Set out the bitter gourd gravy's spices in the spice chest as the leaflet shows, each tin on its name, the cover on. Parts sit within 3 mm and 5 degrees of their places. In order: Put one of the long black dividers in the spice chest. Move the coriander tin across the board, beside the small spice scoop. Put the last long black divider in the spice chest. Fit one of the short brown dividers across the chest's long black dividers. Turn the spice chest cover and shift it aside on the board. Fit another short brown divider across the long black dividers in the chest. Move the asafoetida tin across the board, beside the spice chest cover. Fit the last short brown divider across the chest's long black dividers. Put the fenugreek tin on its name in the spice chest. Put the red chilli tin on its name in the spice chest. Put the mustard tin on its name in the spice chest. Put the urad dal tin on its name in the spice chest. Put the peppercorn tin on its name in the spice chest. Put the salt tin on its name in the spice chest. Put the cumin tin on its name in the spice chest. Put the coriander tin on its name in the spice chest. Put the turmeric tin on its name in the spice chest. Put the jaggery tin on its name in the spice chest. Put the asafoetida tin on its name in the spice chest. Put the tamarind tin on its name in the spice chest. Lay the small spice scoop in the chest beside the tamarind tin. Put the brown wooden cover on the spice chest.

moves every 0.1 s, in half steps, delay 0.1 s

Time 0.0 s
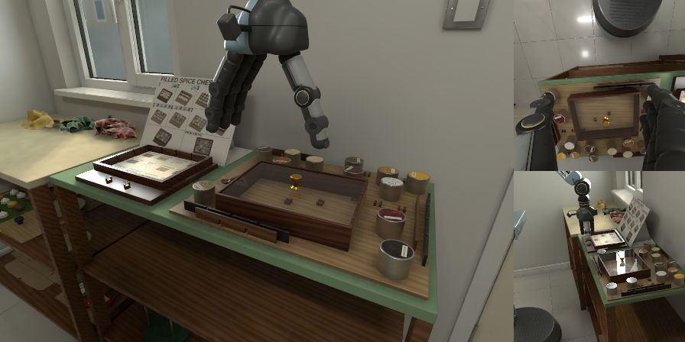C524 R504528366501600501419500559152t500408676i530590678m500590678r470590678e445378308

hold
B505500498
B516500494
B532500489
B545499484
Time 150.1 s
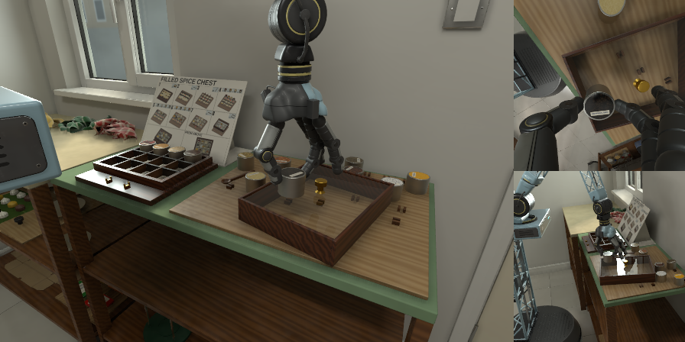C524 R513557392504600501590496543048t500463675i530596676m500534678r470595676e461386373

R398498578500528500500e454488517
R397498580500528500500e452490520
R396500577502528501500e453494523
R397500575501528503500e454496524
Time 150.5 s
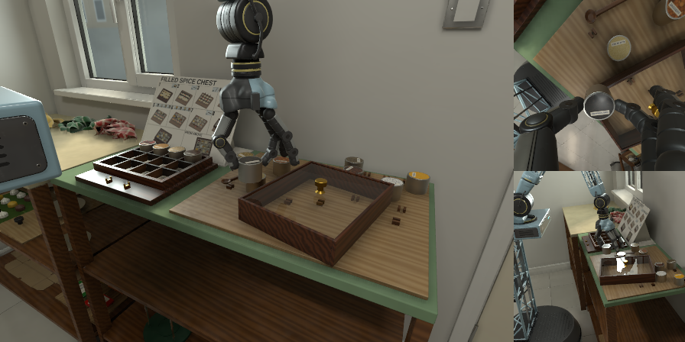C524 R491557408504600501597496523048t500463675i530595676m500534678r470594676e450384378

R398498578499528502500e457498524
R400498579500526500500e459500525
R400498579500526500500e460502526
R398500578500528500500e465504527
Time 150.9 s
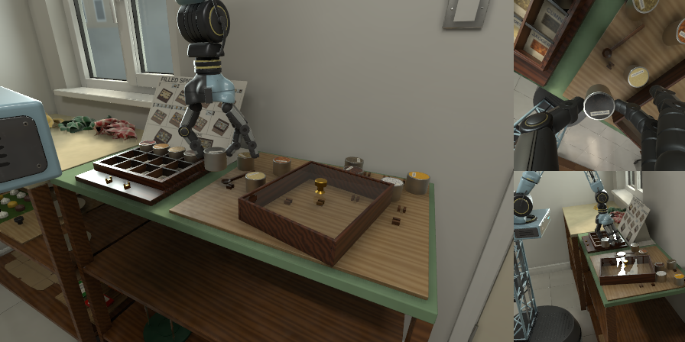C524 R469557425504600500600496504048t500463675i530595677m500534678r470594676e440384384

R399500576500528500500e461508529
R400500575502528501500e446510533
R399498576502528501500e433512537
R397498579500528500500e427514539
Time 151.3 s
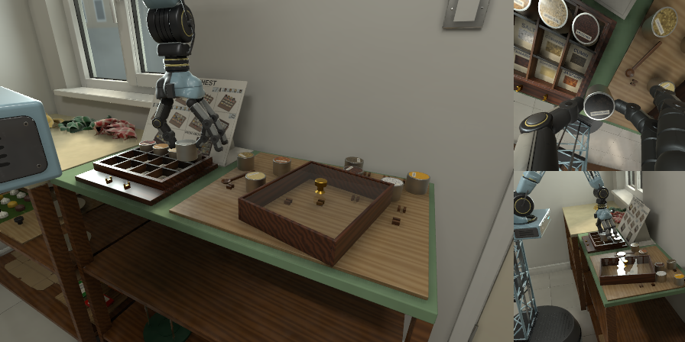C524 R447557441503600499598497483048t500463675i530595677m500534678r470594676e428386392

R396500581501528498500e424518540
R394500580501528498500e421522538
R394500580502528501500e422524536
R393498582502528501500e423526534
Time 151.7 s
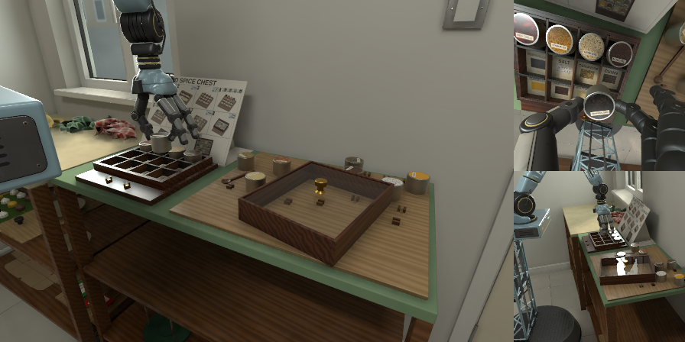C524 R425557459503600498593496462048t500463675i530595677m500534678r470594676e411390400

R393500582500528500500e424530533
R393502582501528498500e425536531
R400510575501526498500e431540533
R424534557502520501500
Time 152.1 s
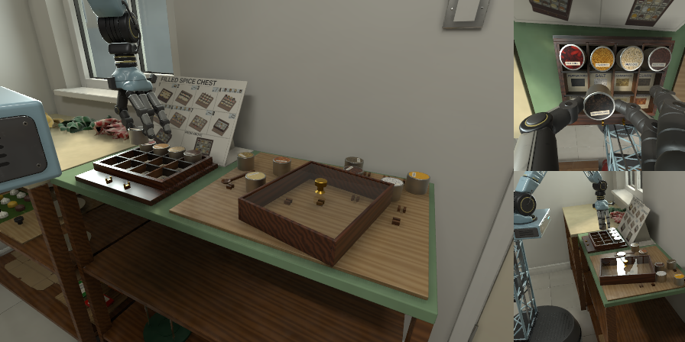C524 R402558475503600497583496444048t500463675i530595677m500534678r470594676e395398407

R452554538502514501500
R479550517
R492530504
R501512498
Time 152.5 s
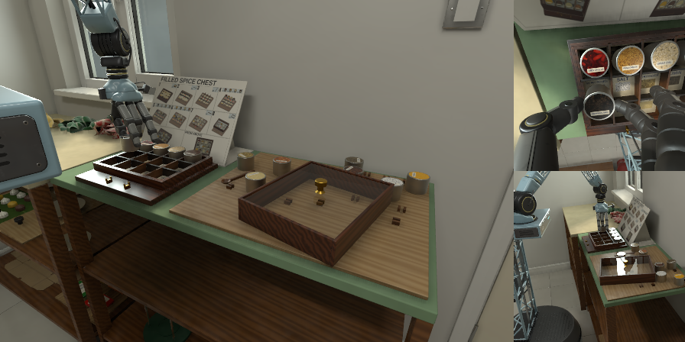C524 R395567481503600497579496439048t500463675i530595677m500534678r470594676e390406414

hold
R501502498
R500502500
hold
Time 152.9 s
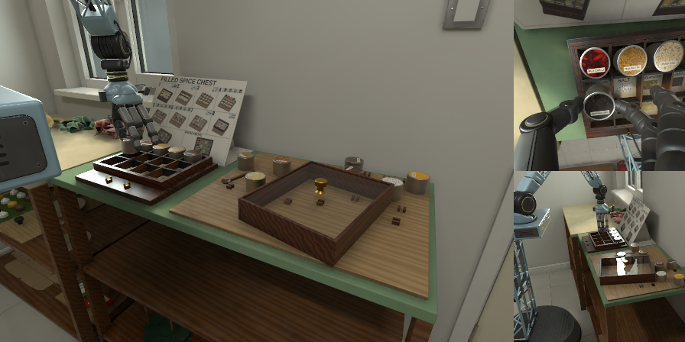C524 R395568481503600498579496439048t500463675i530595677m500534678r470594676e391406414

hold
hold
hold
R501498498500502500500
R501502498
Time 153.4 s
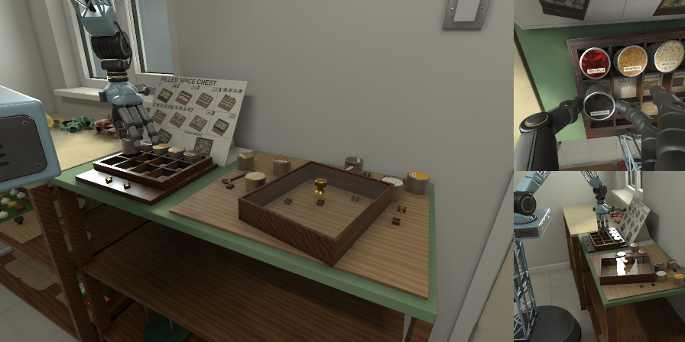C524 R395568481503600498579497439048t500463675i530595677m500534678r470594676e391406414

R499508497
R498516499
R498528499503500499500
R498532499
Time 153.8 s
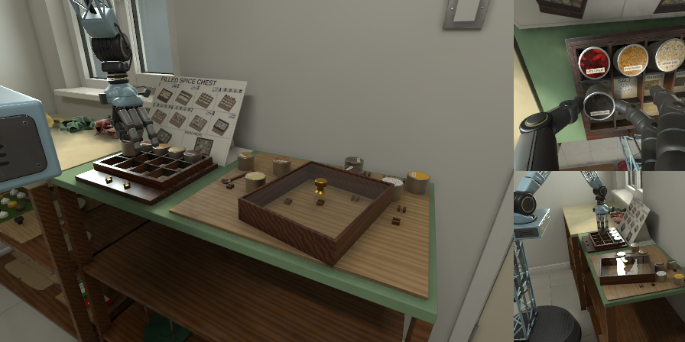C524 R395571481503600498579496438048t500463675i530595677m500534678r470594676e390408416

R501526498
R501516498t500522494m500467488
R500508500500500500500t500505499m500492498
R500504500t500499500m500500501
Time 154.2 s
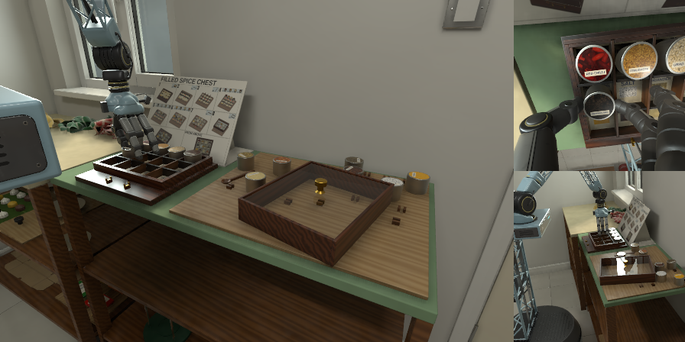C524 R395576480503600499579497438048t500463675i530595677m500534678r470594676e390411418

Rm500500501
Rt500499500m500499500
Rt500499500m500500499
Rt500497500m500502499
